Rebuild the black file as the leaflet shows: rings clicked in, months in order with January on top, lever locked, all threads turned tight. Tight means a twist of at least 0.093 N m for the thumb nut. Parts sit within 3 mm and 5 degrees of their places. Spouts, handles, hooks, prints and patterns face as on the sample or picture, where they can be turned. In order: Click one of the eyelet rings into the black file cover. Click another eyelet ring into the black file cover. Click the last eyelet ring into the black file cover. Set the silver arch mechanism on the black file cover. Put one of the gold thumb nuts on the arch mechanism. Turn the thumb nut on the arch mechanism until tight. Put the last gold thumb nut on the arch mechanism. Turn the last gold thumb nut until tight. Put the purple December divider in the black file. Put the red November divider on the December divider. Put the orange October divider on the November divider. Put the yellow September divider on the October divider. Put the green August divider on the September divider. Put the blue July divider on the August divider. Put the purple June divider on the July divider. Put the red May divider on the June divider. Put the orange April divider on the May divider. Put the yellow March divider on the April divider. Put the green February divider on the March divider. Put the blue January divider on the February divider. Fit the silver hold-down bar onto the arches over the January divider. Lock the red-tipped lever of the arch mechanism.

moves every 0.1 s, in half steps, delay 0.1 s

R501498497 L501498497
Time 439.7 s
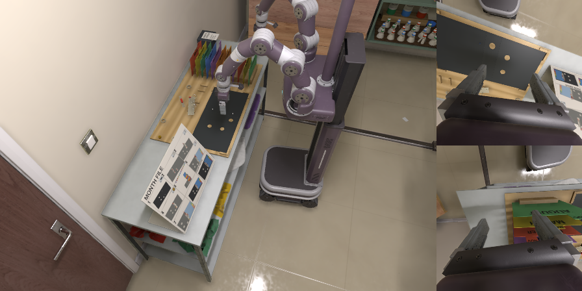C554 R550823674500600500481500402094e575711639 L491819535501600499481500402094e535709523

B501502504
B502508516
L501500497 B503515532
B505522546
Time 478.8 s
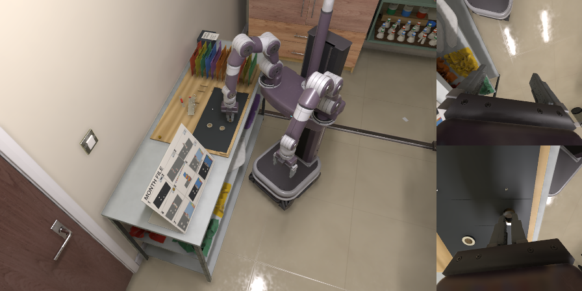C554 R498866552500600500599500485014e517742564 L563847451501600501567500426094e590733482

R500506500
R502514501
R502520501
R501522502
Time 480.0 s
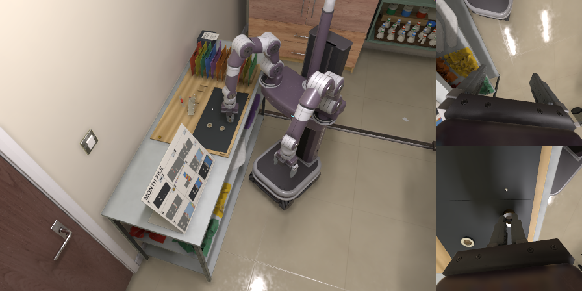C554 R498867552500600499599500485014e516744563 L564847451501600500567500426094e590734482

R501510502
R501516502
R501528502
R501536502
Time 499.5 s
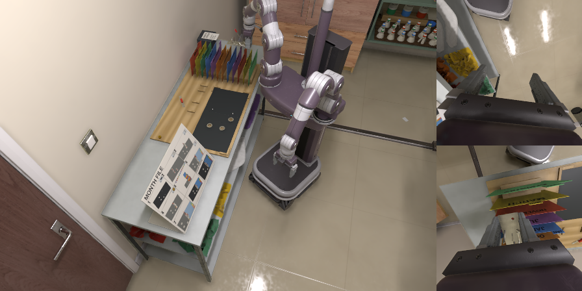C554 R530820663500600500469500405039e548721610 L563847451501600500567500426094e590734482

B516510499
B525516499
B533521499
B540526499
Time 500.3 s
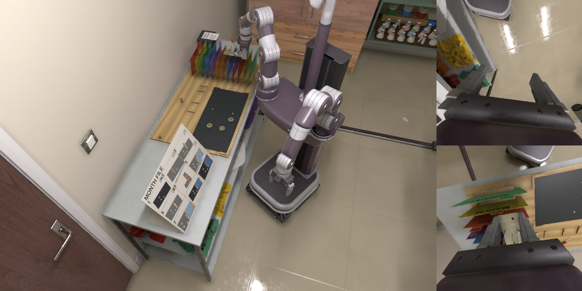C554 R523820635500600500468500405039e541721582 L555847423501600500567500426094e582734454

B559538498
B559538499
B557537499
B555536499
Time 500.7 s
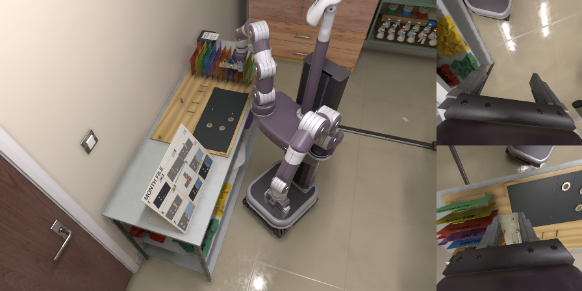C554 R515820607500600500468500405039e533721554 L547847395501600500566500425094e574734426

B551533498
B546530498
B540526499
B533521500
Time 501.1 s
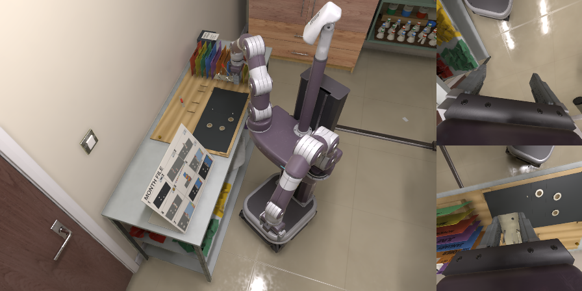C554 R509819582500600500467500405039e526721529 L539848369501600501566500425094e566734401

B525516500
B517511499
B508505499
hold
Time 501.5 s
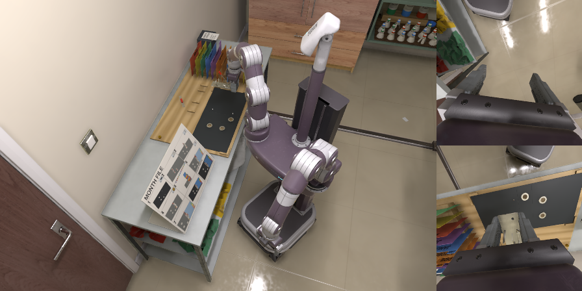C554 R505819569500600500467500406039e523721516 L535848356501600501566500425094e563734388

hold
R501514502 B500500500
R497530497
R494558495
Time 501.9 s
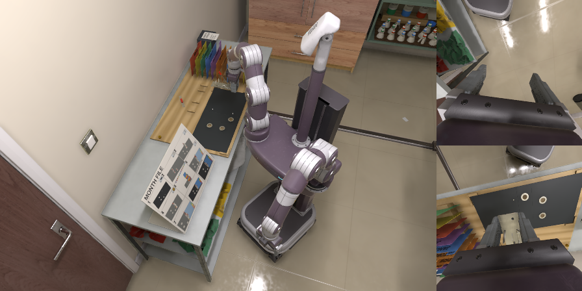C554 R505821569500600499467500406039e522721516 L535847357501600500566500425094e562734387

R495580497
R496596501
R494600502
R494600500
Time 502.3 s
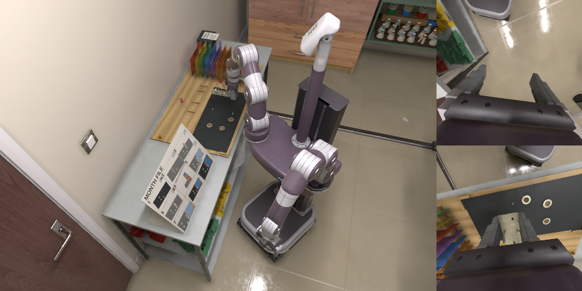C554 R504837568500600499467499406039e519727526 L535847356501600501566500425094e562734387

R493598498502498501500
R495592497
R496582499
R498560499
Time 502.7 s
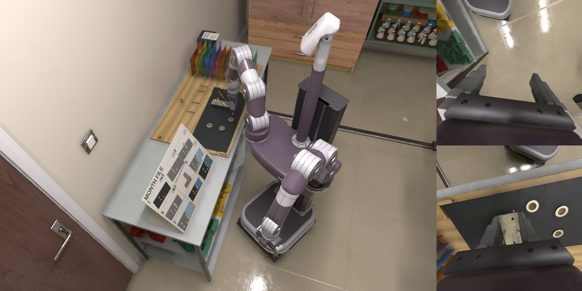C554 R503855568500600499468499405039e514739538 L535847356501600500566500425094e562734387

R499538498
R501516498
R502504499500500500500
hold
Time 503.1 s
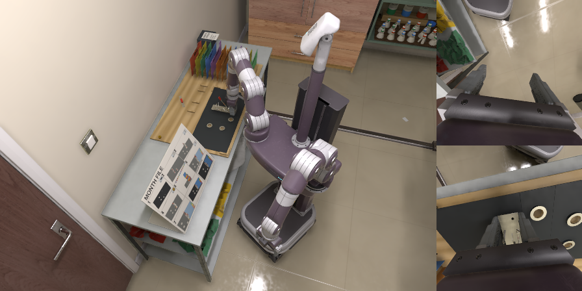C554 R502867568500600500468500405039e512745543 L535847356501600500566500425094e562734387

hold
R496496499501500502500
R489496499
R489500499501500502500
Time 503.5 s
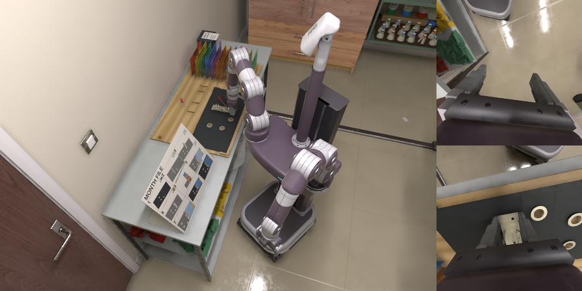C554 R502868568500600500468500405039e511745544 L535847356501600500566500425094e562734387

R493504498
R498506499501500502500
R499506498
hold
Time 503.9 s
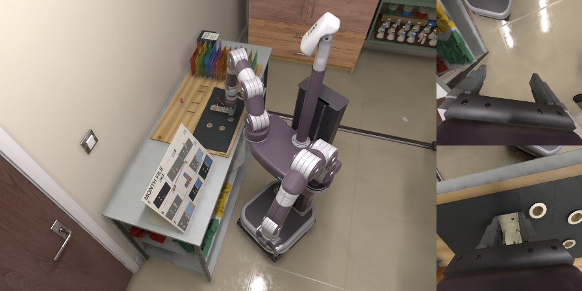C554 R500868568499600500468500405039e510746544 L535847356501600500566500425094e562734387

hold
hold
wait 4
R499498498500500500512
hold
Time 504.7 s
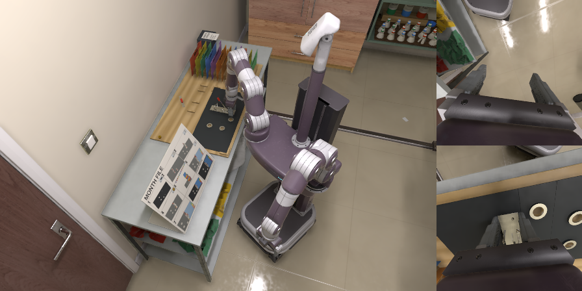C554 R500869568499600500468500405039e510747544 L535847356501600500566500425094e562734387

hold
R502498499
hold
hold
R501482498
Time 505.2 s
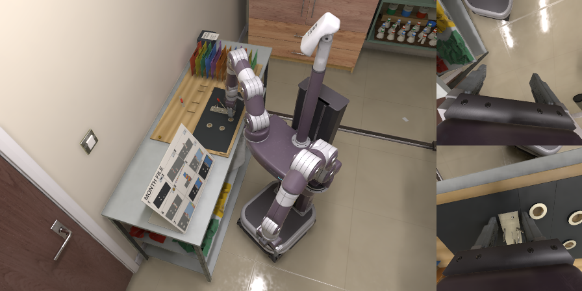C554 R500869568499600500468500405051e510747544 L535847356501600500566500425094e562734387

R501462498501500502480
R499432498
R493414496501500502500
R461430480
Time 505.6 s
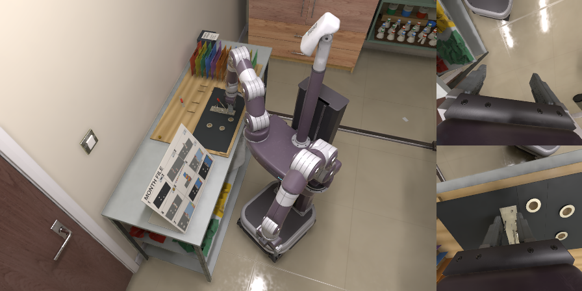C554 R500859568498600501468500405031e512741540 L535847356501600500566500425094e562734387

R424460468501500502500
R401484462
R397494459499498504500
R396500457
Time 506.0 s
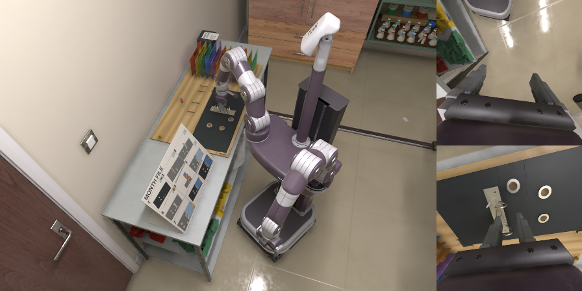C554 R484851562497600502468501405031e507735531 L535847356501600500566500425094e562734387

R396500457499500504500
R396500457
R396500457501500504500
R396502457
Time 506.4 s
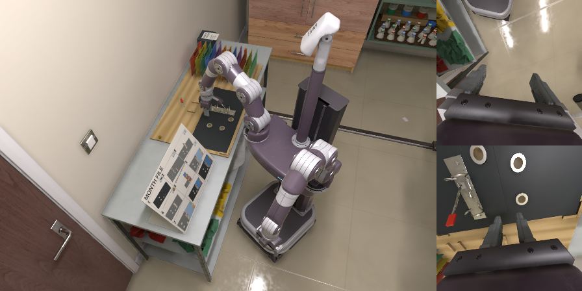C554 R462852553496600502468500405031e495737526 L535847356501600500566500425094e562734387

R396504457500500506500
R396506459
R398508459499500504500
R398508457499500504500
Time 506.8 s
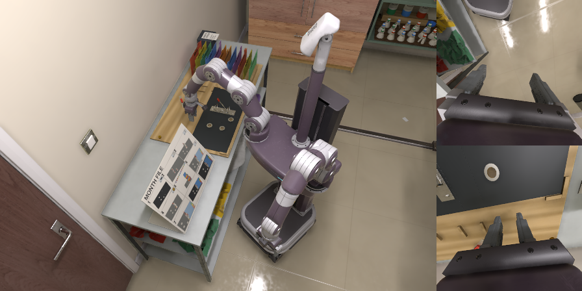C554 R440853545494600503468500405031e484741521 L535847356501600500566500425094e562734387

R398508457500500506500
R398510459
R398512459501498504500
R398512459502498506500
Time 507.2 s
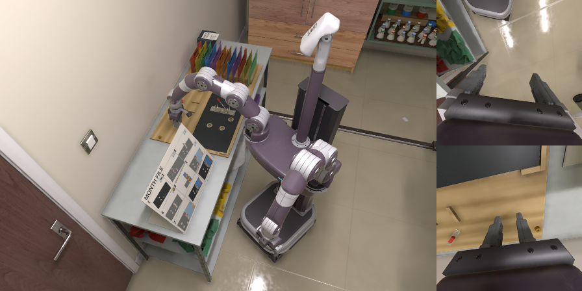C554 R419855536492600503468500405031e473749516 L535847356501600500566500425094e562734387

R398512459
R403514460
R415516464499500504500
R443522477
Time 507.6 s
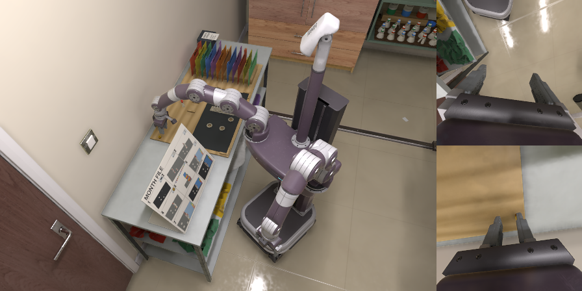C554 R398858528491599503469500405031e461762511 L535847356501600500566500425094e562734387

R474526489501500504500
R493516496
hold
R502500499
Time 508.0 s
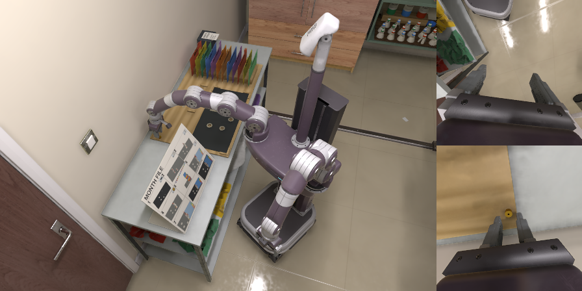C554 R392862526489599504469500405031e457771509 L535847356501600500566500425094e562734387

hold
hold
hold
R504496501
hold
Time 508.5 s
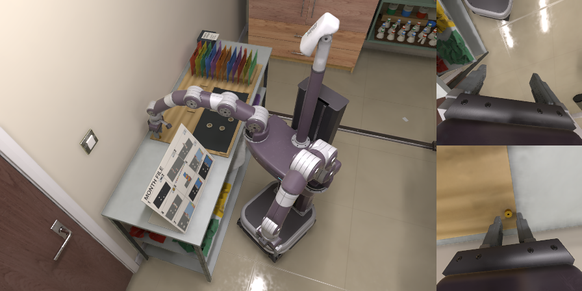C554 R392863526489599504469500405031e457771509 L535847356501600500566500425094e562734387

hold
hold
R502508501
R504518501
R504522501
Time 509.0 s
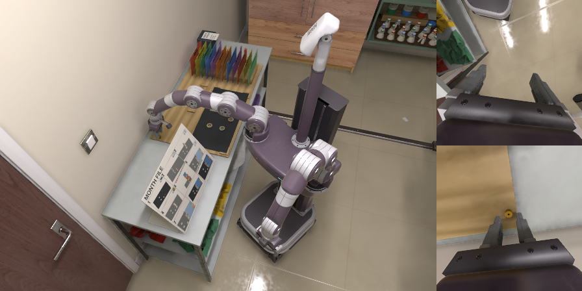C554 R392863526489599504469500405031e457771510 L535847356501600500566500425094e562734387

R504520499
R502518499
R502514499
hold
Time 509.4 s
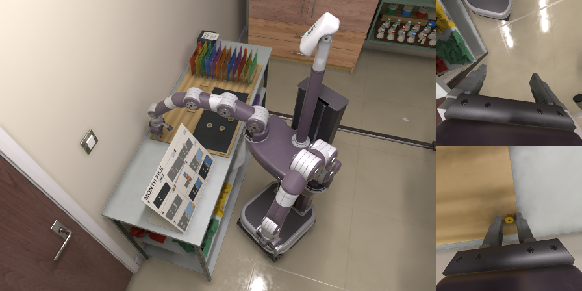C554 R392868526489599504469500405031e456774510 L535847356501600500566500425094e562734387

hold
R502498499500500500468
hold
hold
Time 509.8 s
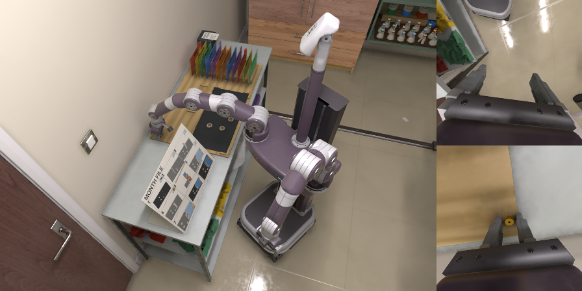C554 R392869526489599504469500405031e456775510 L535847356501600500566500425094e562734387

hold
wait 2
R504480501
R511464503
R535450513
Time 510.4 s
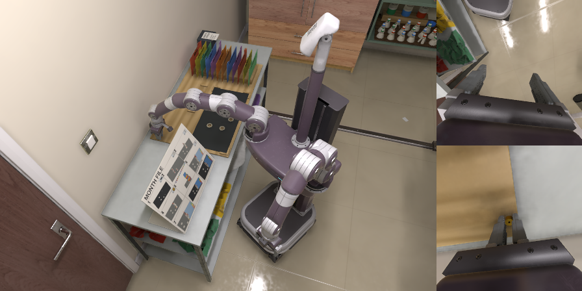C554 R392869526489599504469500405017e456774510 L535847356501600500566500425094e562734387

R563444523500498500500
R584448530500496500500
R596458535499496498500
R600466535499494498500
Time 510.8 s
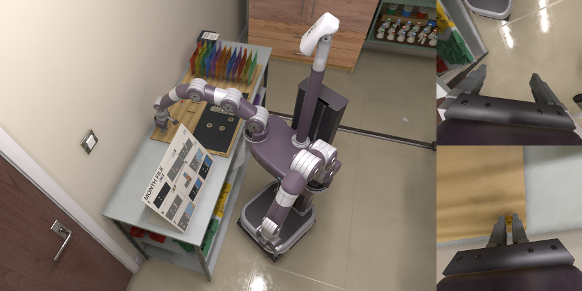C554 R403858530488599504470500405017e464759512 L535847356501600500566500425094e562734387

R600466535
R600468535499496498500
R600468537499496498500
R602472537499494498500
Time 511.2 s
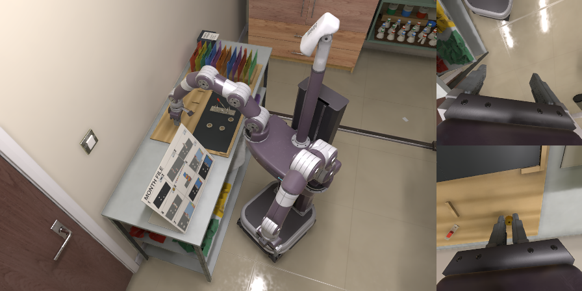C554 R421852537487599503473500404017e476745516 L535847356501600500566500425094e562734387

R602474537
R603478539501496498500
R605480538501496498500
R605484538501496498500
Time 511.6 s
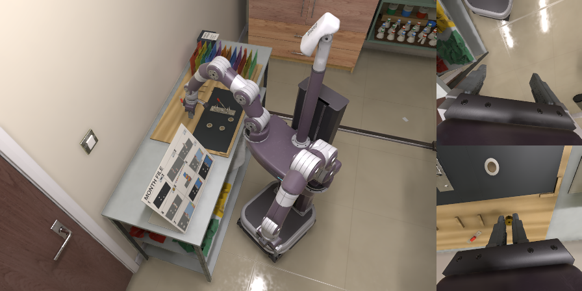C554 R444846546487599503476499403017e490736519 L535847356501600500566500425094e562734387

R605488538499496498500
R603492539499496498500
R603494539501496498500
R605496538501496498500
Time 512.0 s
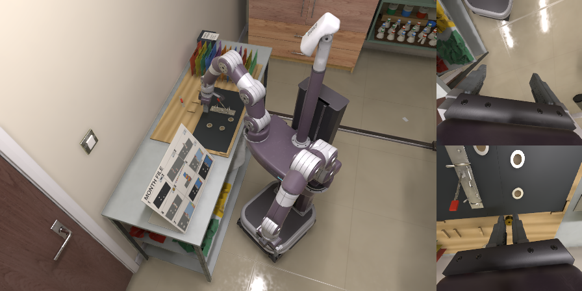C554 R466844554487599502479499402017e502732522 L535847356501600501566500425094e562734387

R605498540
R605504540499496498500
R600510537
R586530531501496498500
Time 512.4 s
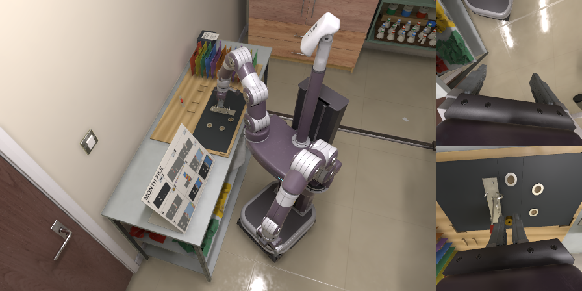C554 R487844562487599501482499402017e513730525 L535847356501600501566500425094e562734387

R567554524501496498500
R540574515
R517582508502498499500
R505568503
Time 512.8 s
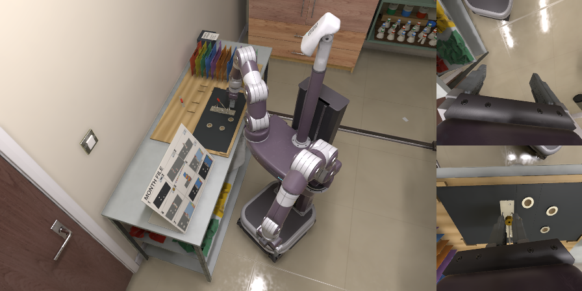C554 R501854567488599501484499401017e518736534 L535847356501600501566500425094e562734387

R502546499502498499500
R502524499
hold
hold
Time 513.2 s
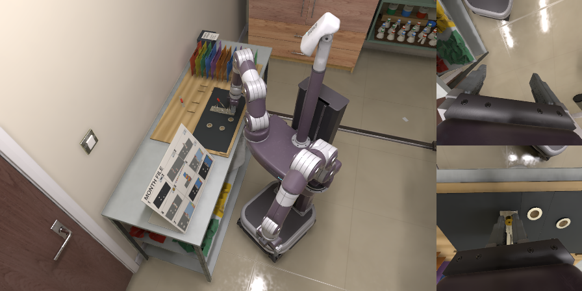C554 R501865568488599502485500401017e517744539 L535847356501600500566500425094e562734387

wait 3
R499498498
hold
R499498498
hold
hold
R501502496
R500504492
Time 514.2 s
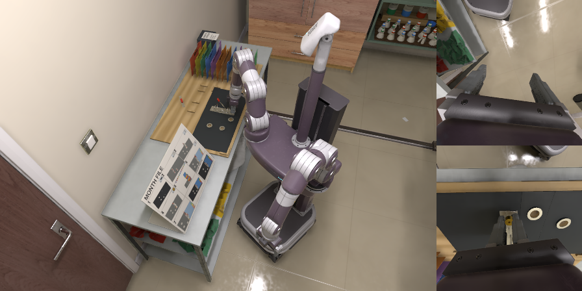C554 R501865567488599502485500401017e516744539 L535847356501600500566500425094e562734387

R498504492
R498506492
R501508496
R501508498
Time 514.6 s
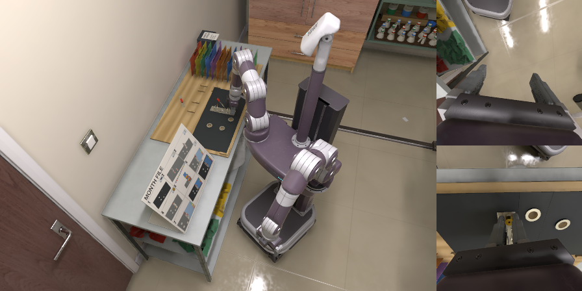C554 R501866566488599502485500401017e516745539 L535847356501600500566500425094e562734387

R502506499
R500504500
hold
R500502500
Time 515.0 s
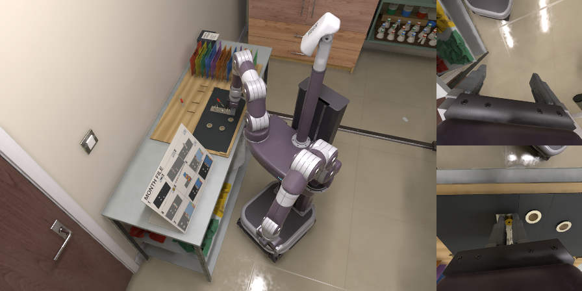C554 R501867566488599501485500401017e516746540 L535847356501600500566500425094e562734387

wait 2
R500502500500500500510
R500502500500500500503
R500502500500502500500
R500500500499506496500
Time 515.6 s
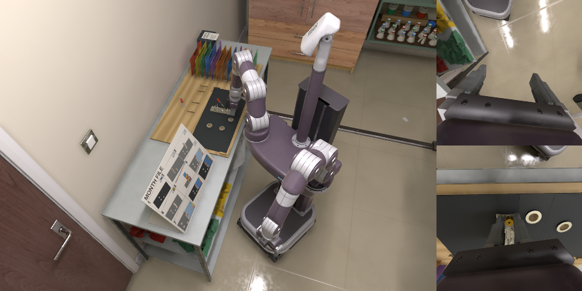C554 R501868566488599501485500401020e516746540 L535847356501600500566500425094e562734387

R502500499497514490500
R502500499498520486500e474490524 Le501500502
R500500500498520486500
R499500498497516490500
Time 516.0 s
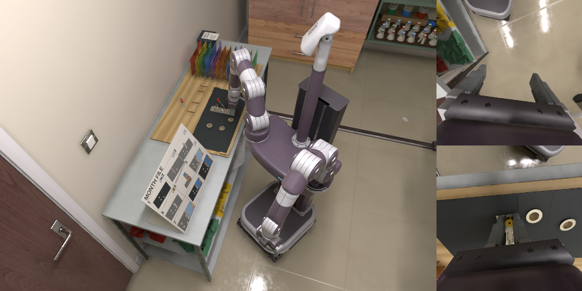C554 R501868566494600501476499403020e512745543 L535847356501600500566500425094e562734387

R508500498498512494500
R523498500
R515498502
R488498508
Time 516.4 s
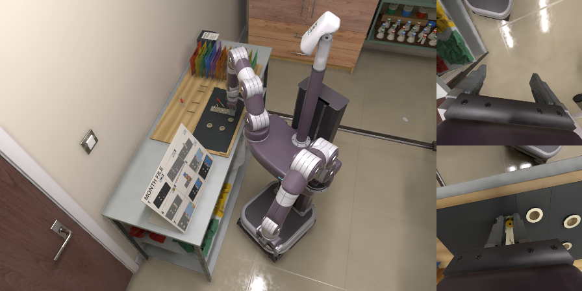C554 R502868566499600500468500405020e511745545 L535847356501600500566500425094e562734387

R473498508
R478498496
R499498484
R525498480
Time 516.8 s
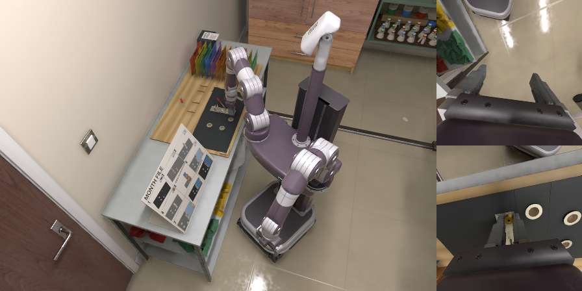C554 R499868566500600500468500405020e509745544 L535847356501600500566500425094e562734387

R533498486
R525498499
R503498512
R476498517499500498500
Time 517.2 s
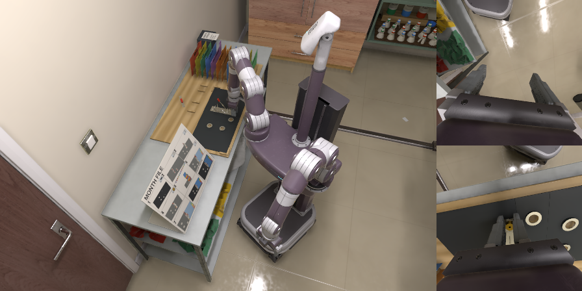C554 R504868565499600500468500405020e512744544 L535847356501600500566500425094e562734387

R467500510
R478500496
R501498483
R525496480
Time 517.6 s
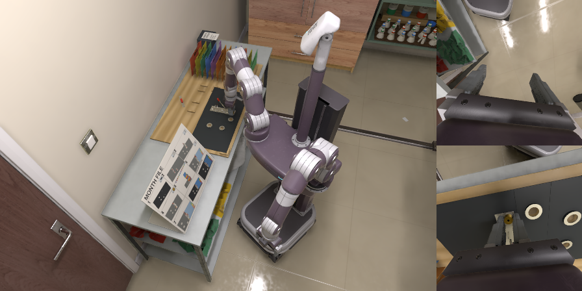C554 R499869566500600500468500405020e508745544 L535847356501600500566500425094e562734387

R533498486
R525498501
R503498512
R478498517
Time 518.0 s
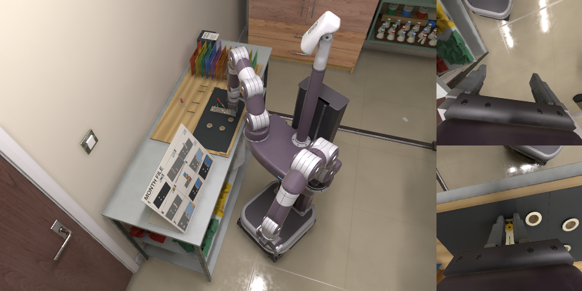C554 R504868565500600500468500405020e511744544 L535847356501600500566500425094e562734387

R469498509
R477498494
R499498484
R525498480
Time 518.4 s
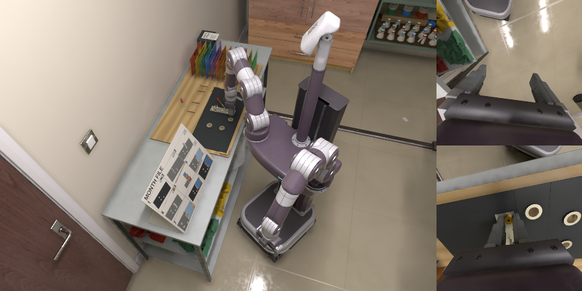C554 R499868566500600500468500405020e509745544 L535847356501600500566500425094e562734387

R533498486
R525498499
R503498512
R478500517
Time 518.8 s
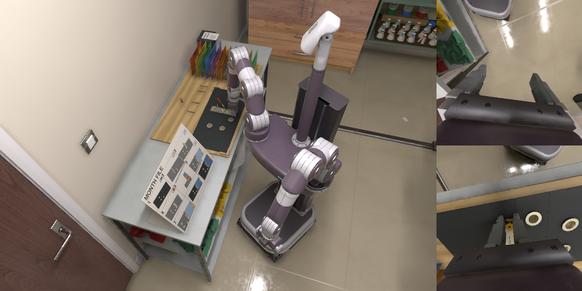C554 R504868565500600500468500405020e511744544 L535847356501600500566500425094e562734387

R469500509
R478500496
R499498484
R525498480
